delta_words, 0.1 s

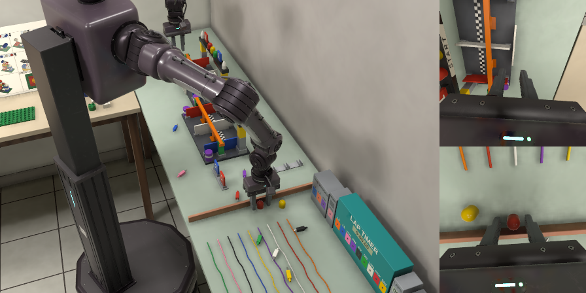R 103 1168 1092, 0 100 0, -94 0 -33, 43. L -206 991 1850, 0 100 0, -95 0 -32, 25. Base. Camera 1963, -2 64 77, 100 3 0

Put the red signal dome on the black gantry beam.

R right 0 close 32 L right 0 B500500500
